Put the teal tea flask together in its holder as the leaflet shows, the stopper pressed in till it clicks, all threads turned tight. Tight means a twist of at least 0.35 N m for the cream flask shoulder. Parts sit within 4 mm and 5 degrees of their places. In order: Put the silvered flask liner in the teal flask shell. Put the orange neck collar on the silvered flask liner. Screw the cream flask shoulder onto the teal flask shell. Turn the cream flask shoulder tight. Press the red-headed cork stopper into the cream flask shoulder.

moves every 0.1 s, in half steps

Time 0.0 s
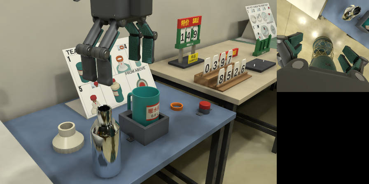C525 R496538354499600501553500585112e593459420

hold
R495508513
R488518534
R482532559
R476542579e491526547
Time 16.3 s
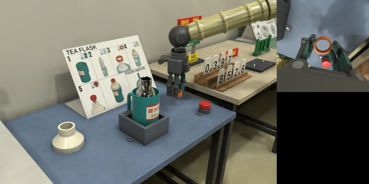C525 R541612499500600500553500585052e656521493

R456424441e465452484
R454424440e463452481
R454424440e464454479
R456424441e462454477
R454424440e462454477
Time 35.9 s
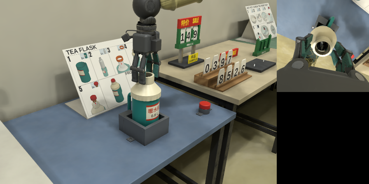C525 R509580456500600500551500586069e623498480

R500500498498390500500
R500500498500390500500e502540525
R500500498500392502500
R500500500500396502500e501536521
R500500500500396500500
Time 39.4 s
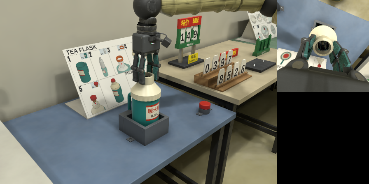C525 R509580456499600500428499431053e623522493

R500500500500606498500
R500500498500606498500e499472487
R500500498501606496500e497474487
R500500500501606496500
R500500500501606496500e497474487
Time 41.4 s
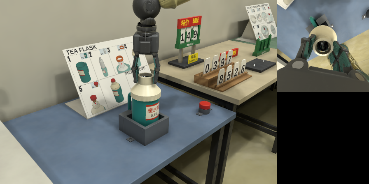C525 R509580456500600499598500479053e621485470

R500502502502594500500
R500502502502578500500e491464461
R500502502502558500500
R500500502502542500500
R500500502504536501500e493480478
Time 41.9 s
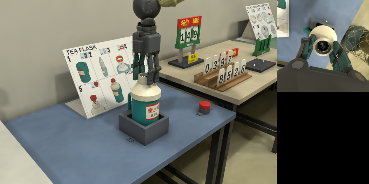C525 R509580456500600498569499428053e619477461

R500502500504534499500
R500500502504534499500
R500500502504536501500e491480475
R500500502504536501500
R500500502504534501500
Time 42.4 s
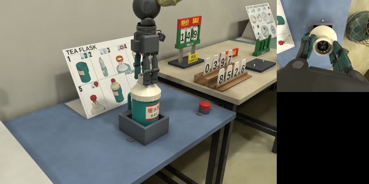C525 R509580456500600498542498409053e617472456

R500500500504536501500
R500500500504534501500e484470455
R500500502504526501500
R500500500500494500500e504506509
hold
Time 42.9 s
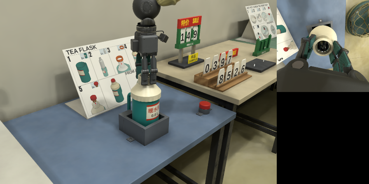C525 R509581456500600498530498405053e615469451

hold
hold
hold
hold
R500500500500498502518
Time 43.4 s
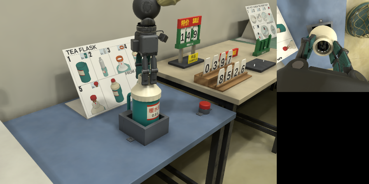C525 R509581456500600498530498405053e615469452

hold
hold
hold
hold
hold
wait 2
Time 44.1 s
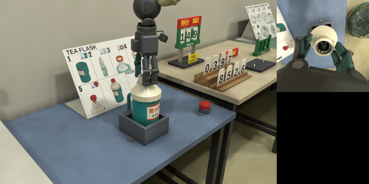C525 R509581456500600499531499405071e616469452

R500478500
R502454500
R517434508502498499500e537486492
R536430521502494499500e557490501
R561448537502488500500e577500514
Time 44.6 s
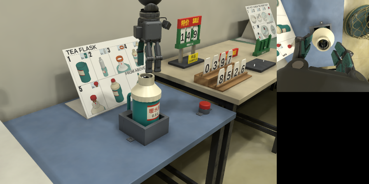C525 R513568458500600500533500406071e624467451

R577478547500484500500e589512525
R583512550500482500500e582524536
R579538549500482498500e573530540
R575554546500482498500e565534538
R574558544500482498500e563536537
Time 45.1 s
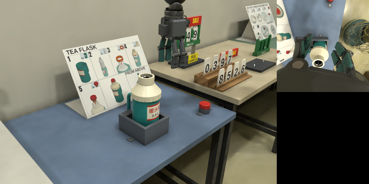C525 R532571470500600500546500411071e645473460

R574558542500482498500e564540535
R574558544500482500500e564542533
R574558544500482500500e567544530
R574558544502484499500e565546529
R574558544502484499500e566548526
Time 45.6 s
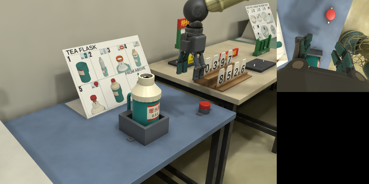C525 R552587482499600499561500421071e664486469

R571554541500484498500e562548523
R552540531500488498500e551544520
R531526517500492498500e544560531
R522518511500494498500e553594545
R522518511500494500500e556612550
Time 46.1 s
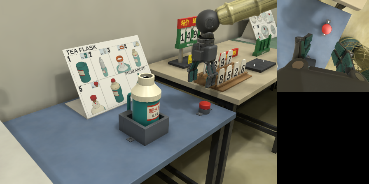C525 R566599491500600500570500428071e679504478

R524520514500494500500e550610542
R522520513e542598532
R524530512500496498500e537594525
R526542512500494498500e534594522
R520544511500494500500e525578516
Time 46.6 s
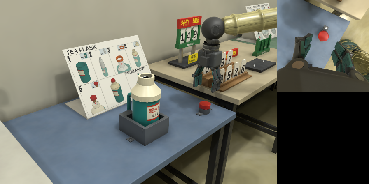C525 R573606495500600500573500432071e691532487

R509534506e512552511
R500520498e502534509
R499512496e501526506
Re501520504
hold
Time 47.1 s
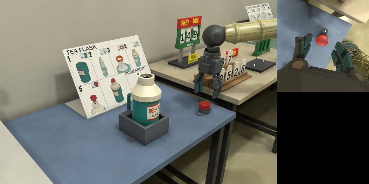C525 R574612496500600500574500433071e693541489

hold
hold
R500502500
hold
hold
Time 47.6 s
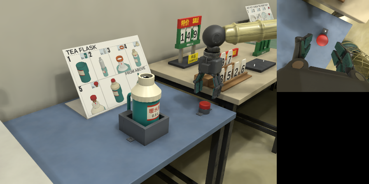C525 R574613496500600500574500433071e693542489

hold
R497516497e495514505
R495532497e494530509
R497544497e498540510
R498544500e496542509
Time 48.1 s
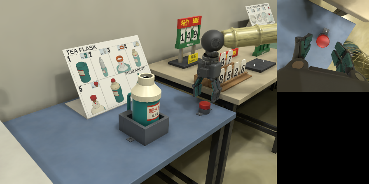C525 R573617496500600500574500433071e692547491

R499536498e501532506
R499526498e499522504
R499516498e501516502
R500510498e498512501
R500504500e498512501
